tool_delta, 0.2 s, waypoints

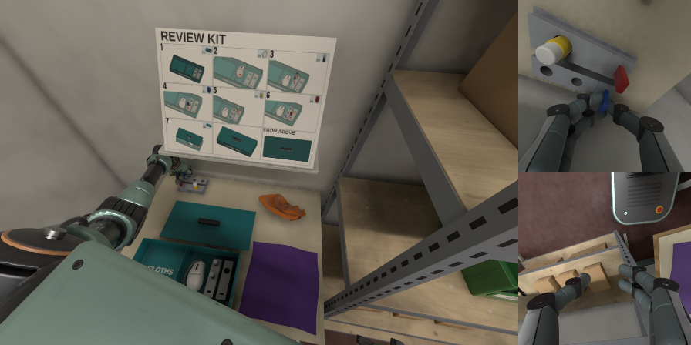R 305 717 -18, 11 98 15, -91 4 41, 39, tips 0 -29 146, 12 27 147, -12 27 147. L -356 744 611, -8 93 37, -98 0 -21, 0, tips 0 9 145, 12 -10 147, -12 -4 146. Base. Head 22 50. Camera 1596, 0 77 64, 100 0 0

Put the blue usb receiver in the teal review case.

R500500500500500500500t500500500i500501500m500501500 L494501476499496500501t500497499i500506498m500501500 B500500500
